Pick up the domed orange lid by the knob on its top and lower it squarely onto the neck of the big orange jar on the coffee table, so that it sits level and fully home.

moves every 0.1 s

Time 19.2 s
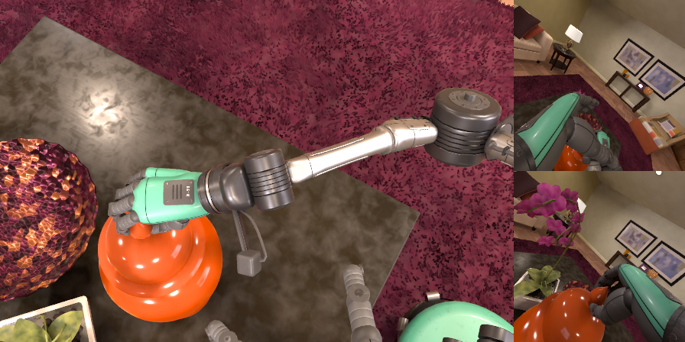C567 R457690310454589497411454496025t515527624i521568625m504567625r487563622l473565609e575685348 L505609270463530588592498540096t515512623i521394624m504394625r487393622l472396602e515642173

R501506500
R501505500
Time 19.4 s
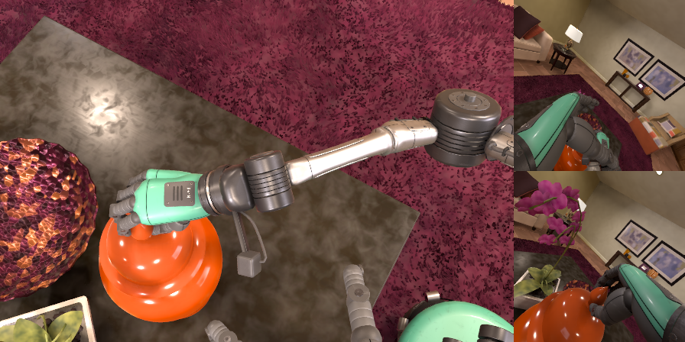C567 R457691310454589497411454496025t515527624i521568625m504567625r487563622l473565609e575686347 L505609270463529588592498540096t515512623i521394624m504394625r487393622l472396602e515642173

R501503500
hold
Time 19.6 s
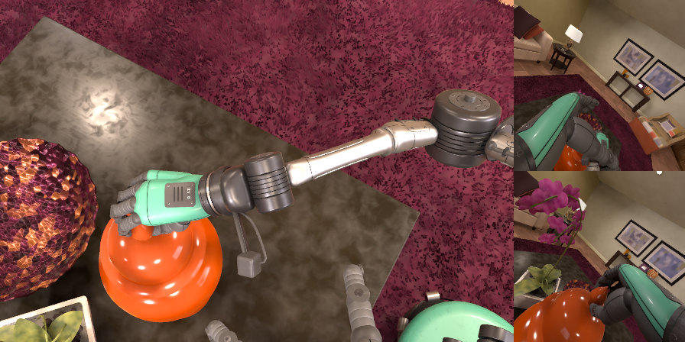C567 R457692310454589497411454496025t515527624i521568625m504567625r487563622l473565609e575686347 L505609270463530588592498540096t515512623i521394624m504394625r487393622l472396602e515642173

hold
hold
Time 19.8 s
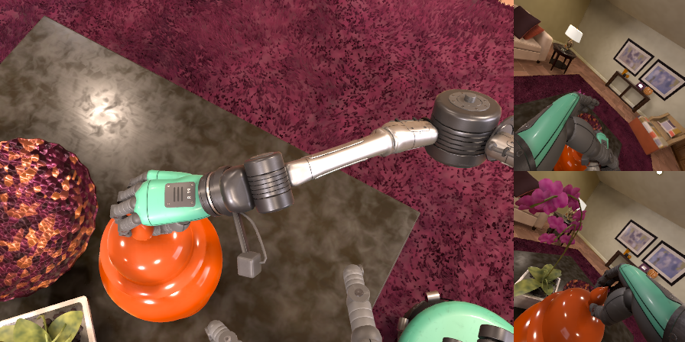C567 R457692310454589498411454496025t515527624i521568625m504567625r487563622l473565609e575686347 L505609270463529588592498540096t515512623i521394624m504394625r487393622l472396602e515642173

R501502500
R500506500500500499500t502515496i499491498m500496499
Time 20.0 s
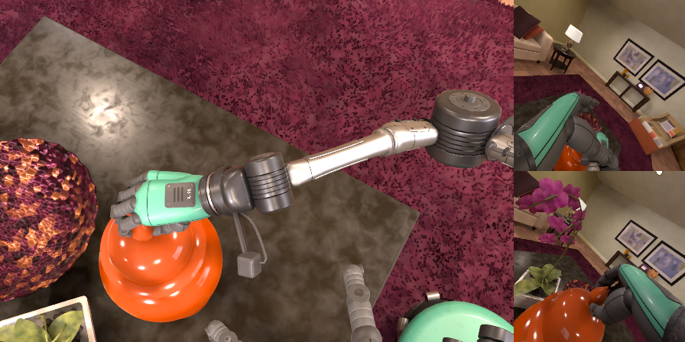C567 R457693310454589498411454496026t515527624i521568625m504567625r487563622l473565609e575686347 L505609270463529588592499540096t515512623i521394624m504394625r487393622l472396602e515642173

R500506500t500505499i500497500m500498500
Rt500499500i500501500m500501500r500501500l500501500
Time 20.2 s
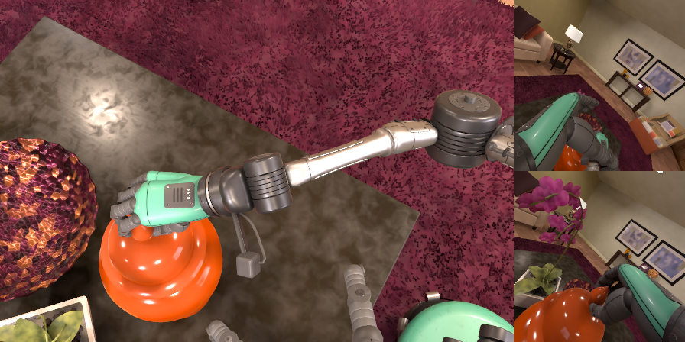C567 R457693310455589497411455496027t515527624i521569626m504568625r487563622l473565609e575686347 L505609270463529588592499540096t515512623i521394624m504394625r487393622l472396602e515642173

Rt500498500i500501500m500501500r500502500l500502500
Rt500498500i500501500m500502500r500503500l500503500
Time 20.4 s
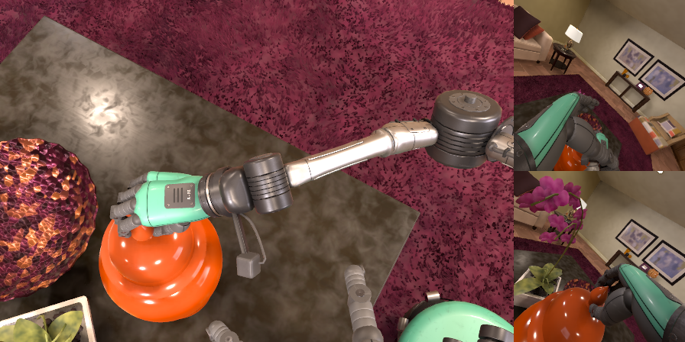C567 R457693310455589497411455496029t515526624i521570626m504569625r487565622l473566609e575686347 L505609270463529588592499540096t515512623i521394624m504394625r487393622l472396602e515642173

Rt500498500i500502500m500502500r500503500l500503500
Rt500494500i500505500m500505500r500507500l500507500
